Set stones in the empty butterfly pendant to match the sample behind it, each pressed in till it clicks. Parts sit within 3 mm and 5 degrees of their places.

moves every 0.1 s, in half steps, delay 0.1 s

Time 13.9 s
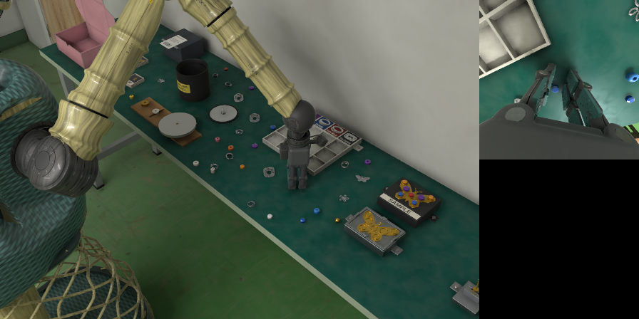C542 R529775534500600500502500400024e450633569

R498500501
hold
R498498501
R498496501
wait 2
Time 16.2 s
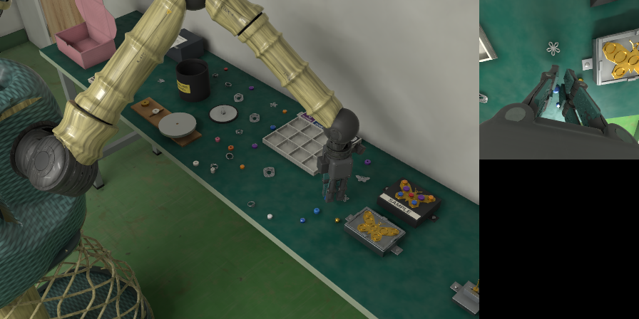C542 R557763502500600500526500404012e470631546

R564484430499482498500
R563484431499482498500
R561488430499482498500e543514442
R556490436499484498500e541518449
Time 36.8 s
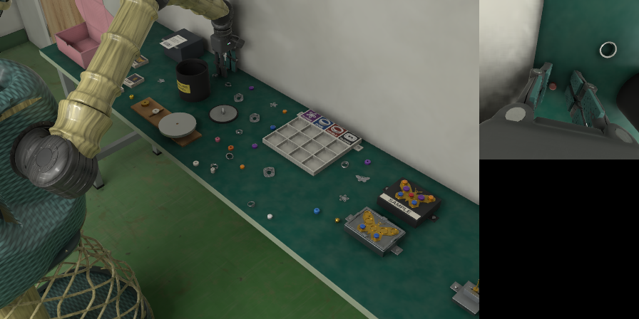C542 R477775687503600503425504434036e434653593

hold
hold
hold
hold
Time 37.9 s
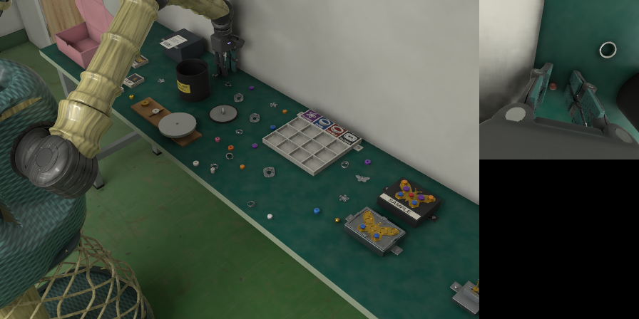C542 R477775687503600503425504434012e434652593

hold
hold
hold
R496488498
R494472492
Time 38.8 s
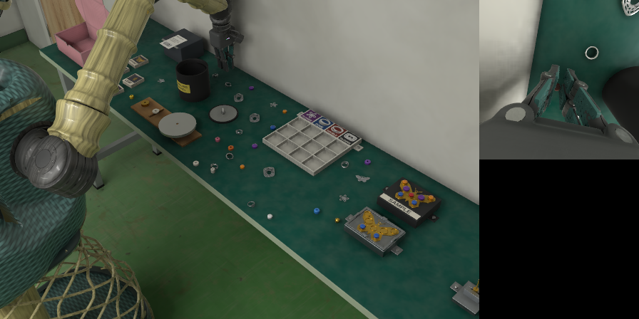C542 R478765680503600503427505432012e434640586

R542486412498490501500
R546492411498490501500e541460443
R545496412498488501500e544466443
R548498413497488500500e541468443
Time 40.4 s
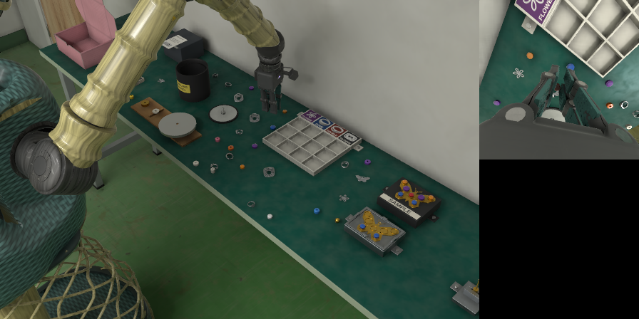C542 R517761602501600503453503412012e466618530

R546496414497490500500
R545496412499490498500e529498430
R545496412500488500500
R546498411498488501500
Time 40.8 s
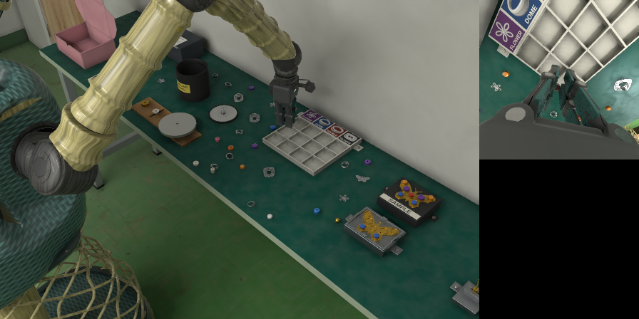C542 R527760582501600502461503408012e473618513

R548498413497490500500
R546496414499490498500e519506431
R544494415499490498500e519508425
R546496411499490498500
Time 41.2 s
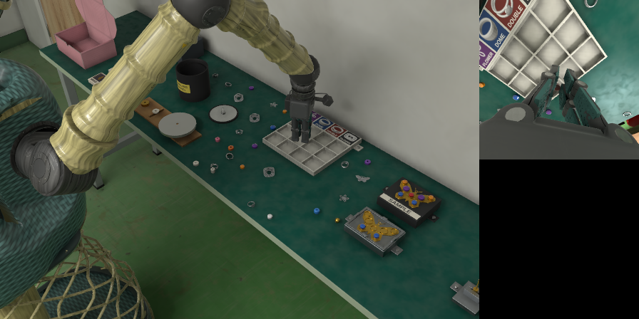C542 R539760560501600502470502405012e477619497

R548498413498490501500
R545496412498488501500
R545496412499488498500e510514430
R545496412499490498500e510516430
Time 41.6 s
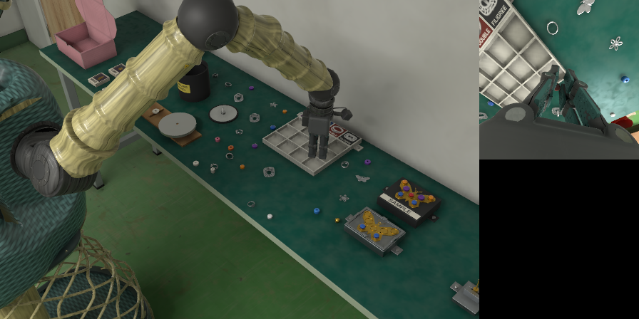C542 R548760543500600502477502403012e480622480

R545496412497490500500e509518431
R546496414497488500500
R546496414499488498500
R546496414499490498500
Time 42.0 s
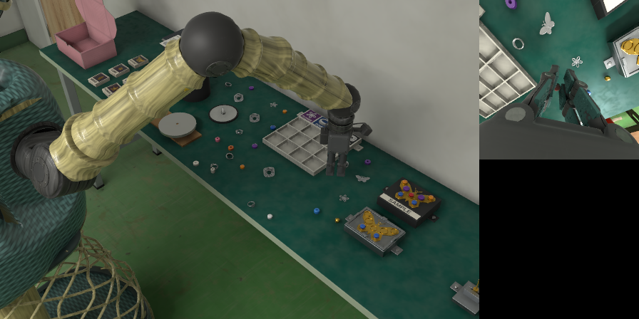C542 R558759523500600501486501401012e482626465

R543496411498490501500e506524438
R545496412499490498500e505528437
R545498412499490498500e503528443
R543498416499490498500e503524456
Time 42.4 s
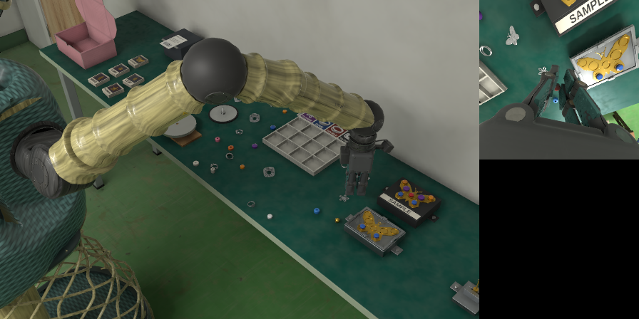C542 R568759503500600501494501400012e482632451

R539500424497490500500e503512482
R532504435497492500500e504500512
R527510450499494498500e508498522
R516514466e510508510
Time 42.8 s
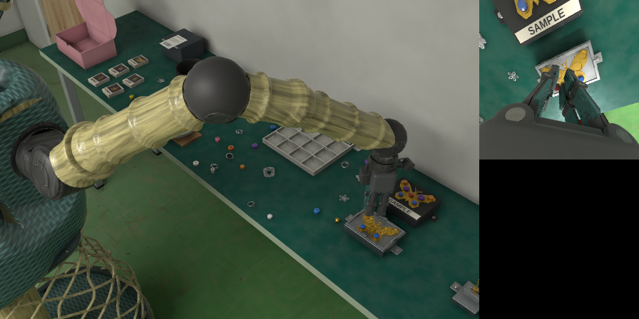C542 R577761485500600501501501400012e483634450

R507512484
R499512496
hold
R497502503
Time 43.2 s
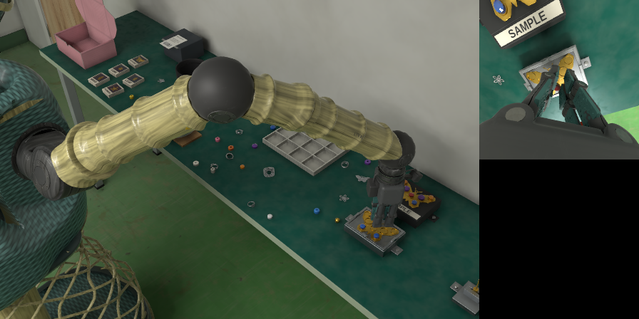C542 R578763483500600500501500400012e484635450

hold
hold
hold
hold
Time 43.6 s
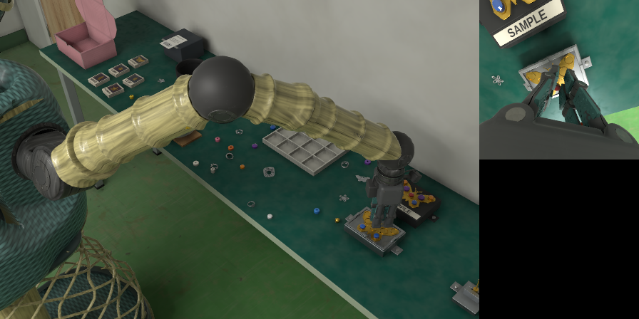C542 R578763483500600500501500400012e484635450

hold
hold
hold
hold
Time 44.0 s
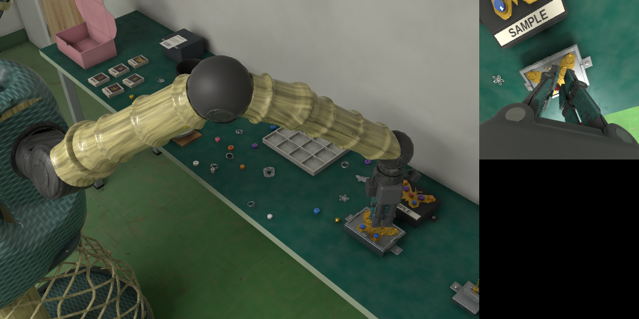C542 R578763483501600500501500400012e485636450

hold
R500500500
hold
hold
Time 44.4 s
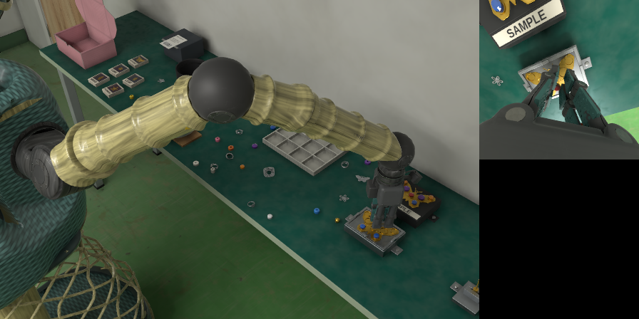C542 R579764483500600501501501400012e485636450

hold
hold
hold
hold
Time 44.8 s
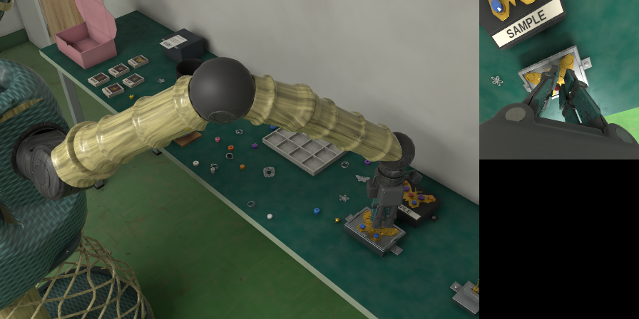C542 R579764483500600501501501400012e485635450

hold
hold
hold
hold
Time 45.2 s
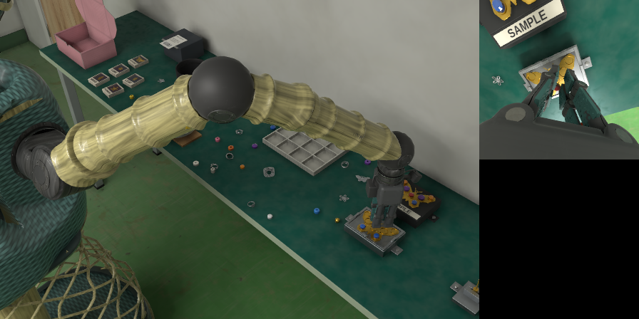C542 R578763483500600500501500400012e485635450

hold
hold
hold
hold
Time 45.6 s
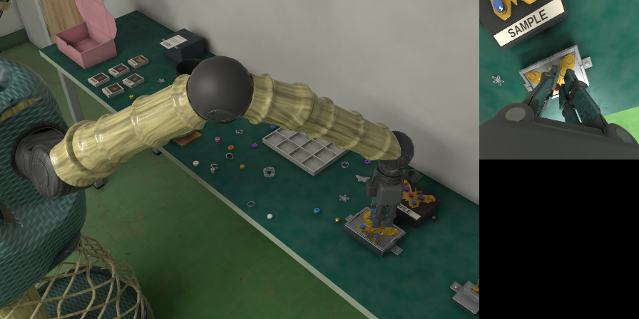C542 R578763483500600500501500400012e485636450

R498506504
R498514507
R498514504
R497510503
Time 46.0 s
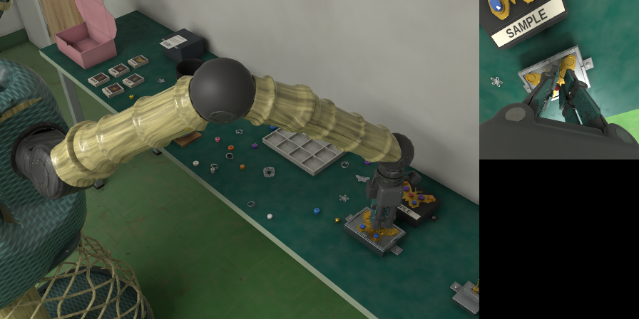C542 R578766483500600500501500400012e486637451

R497508503
R498508501
R498512501
R498514501
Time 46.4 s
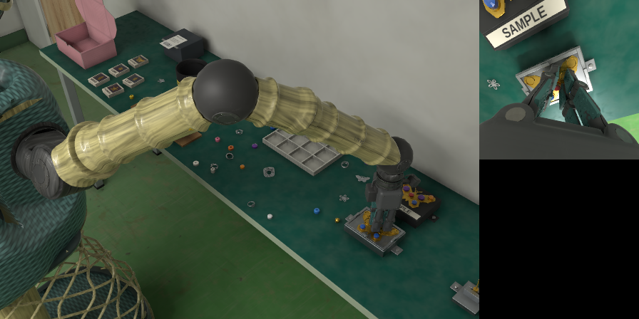C542 R578768484500600500501500400012e487638451

R498520501
R498526501
R500526500
hold
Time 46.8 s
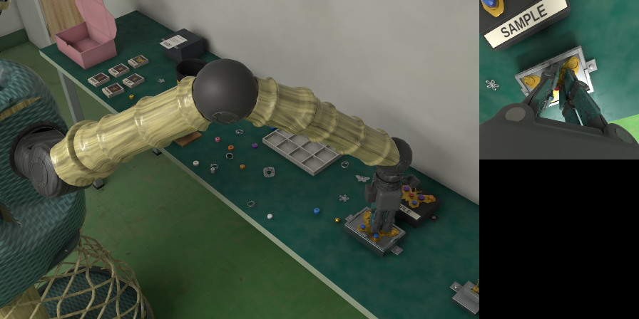C542 R578769484500600500501500400012e488639452

hold
R499512498500500500510
R499502498500500500505
R498498501
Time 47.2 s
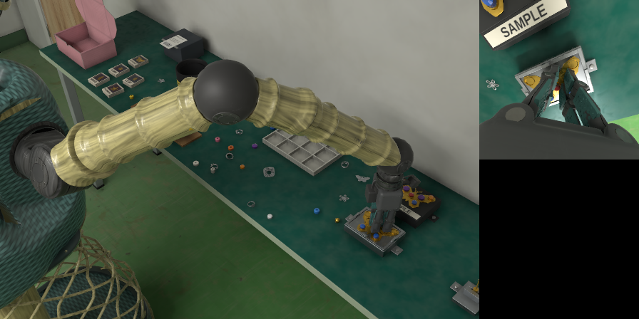C542 R578768484500600500502500400019e487638452

R498500501
hold
hold
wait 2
R497488503e497498493
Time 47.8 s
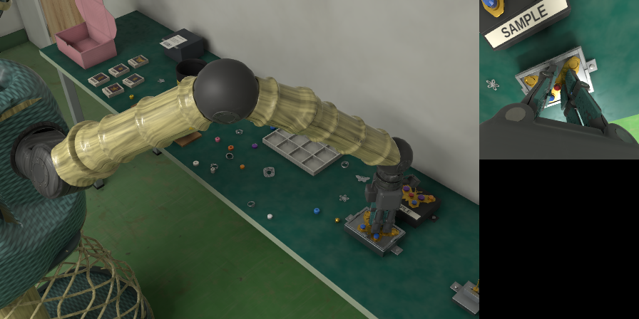C542 R578768484500600500501500400017e487638452

R490478510
R475476533500504500500
R461478557500508500508
R448484576500510500500
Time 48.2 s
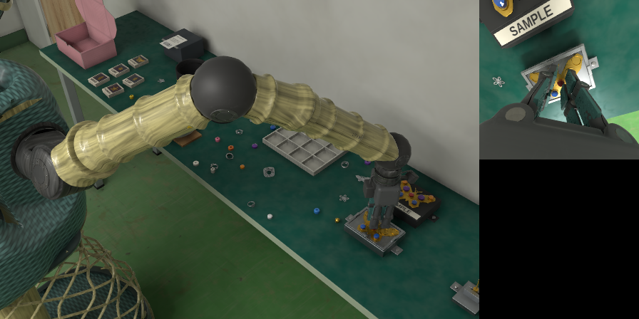C542 R575765488500600501499501400018e484633455

R440488585499512498500e488468548
R437492587499514498500
R438494589500514500500
R440498588501512502500
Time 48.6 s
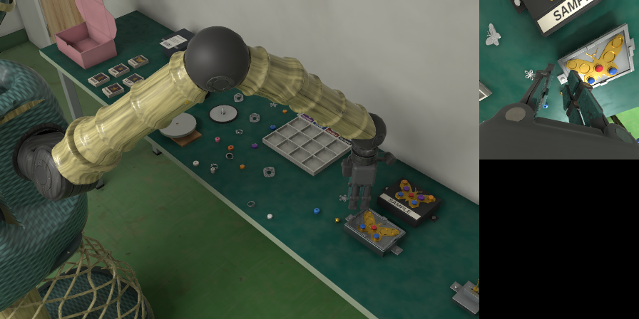C542 R563763506501600500490500401025e480623470

R442500583501514502500e495486551
R446502580501514502500e492486553
R451506576501514502500e488484558
R450506582501514502500e485484564
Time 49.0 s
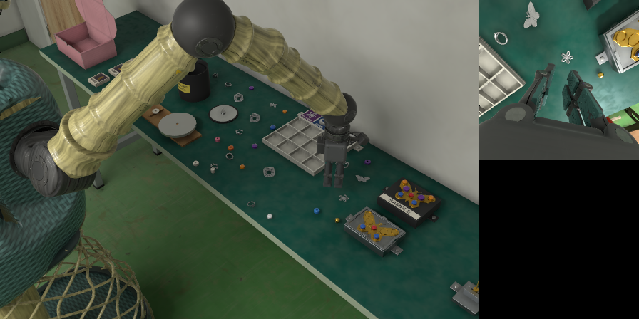C542 R550763526501600500479500402025e477619484

R449498590500512500500
R451494592500512500500
R453496592501514502500
R461500591501514502500
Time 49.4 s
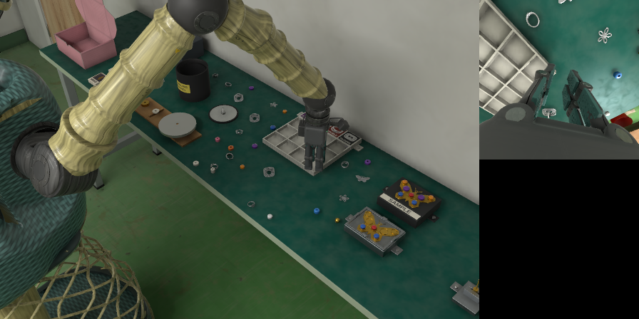C542 R539763548500600500468500405025e473616501

R466502592500514500500e486500568
R466498595502514499500e485502564
R464498596503512500500
R466498595501512502500
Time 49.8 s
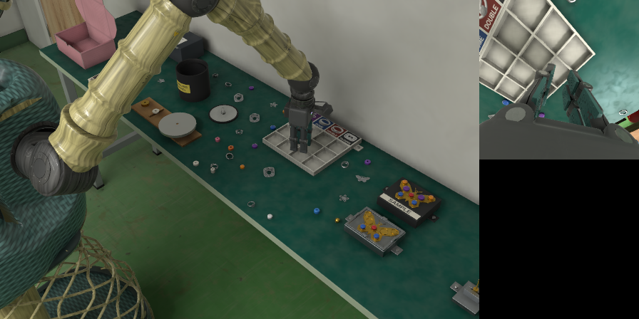C542 R532763566500600500459500409025e469616517

R467498596500514500500
R464498596500514500500
R464498596502514499500
R466498595503514500500e478512562
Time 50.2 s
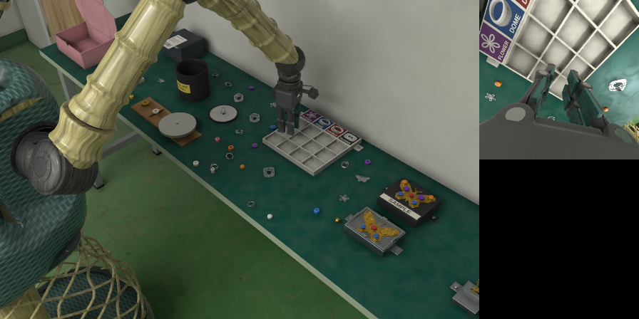C542 R525763587500600499450500414025e462617535

R466500595501512502500e478516559
R468500593500512500500e475516561
R466498595500514500500
R464496596502514499500
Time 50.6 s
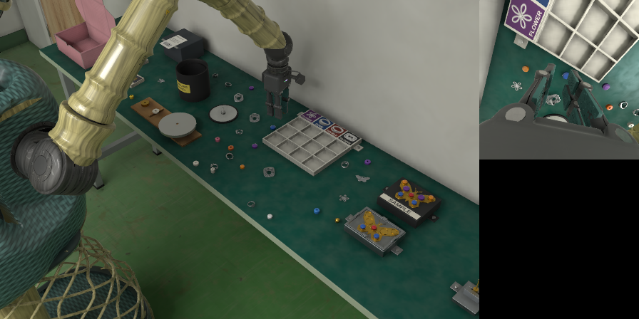C542 R517762611500600499440500420025e457621549

R466500595502514499500
R466500595501514502500
R466500595501512502500
R468500593502512499500
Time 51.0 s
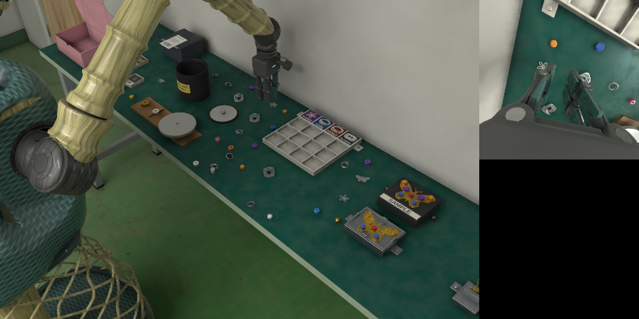C542 R510762630500600500433499426025e449627563

R466502592502514499500e473534555
R468510585500512500500
R474520573500510500500
R483528549
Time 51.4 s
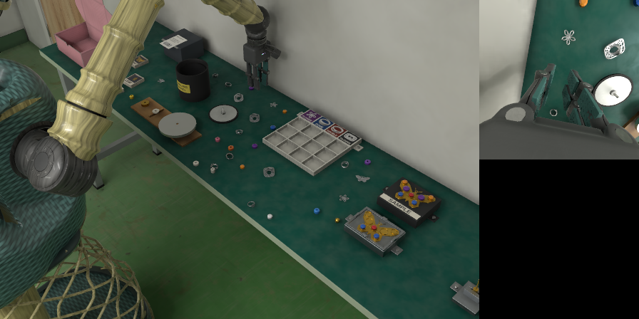C542 R503765651500600499426499433025e443635576

R489532527503504500500
R498528510
R501518502
R500508500
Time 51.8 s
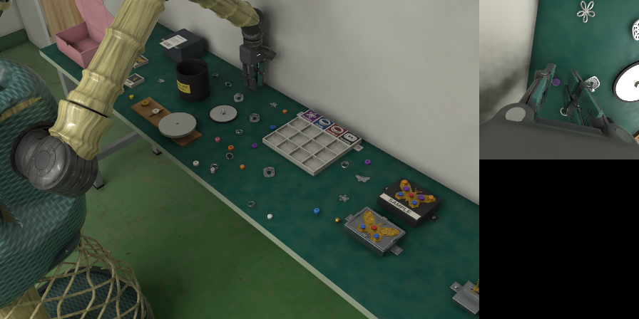C542 R502771655500600500424500435025e444639579

hold
hold
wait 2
R500502500
R502506499
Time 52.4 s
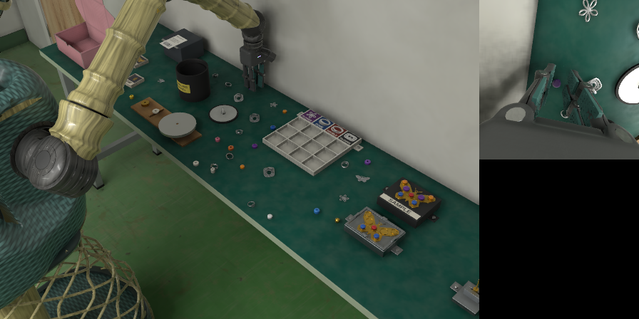C542 R502771655500600500424500435025e444640579

R503510497
R502512499
R500510500
R500510500
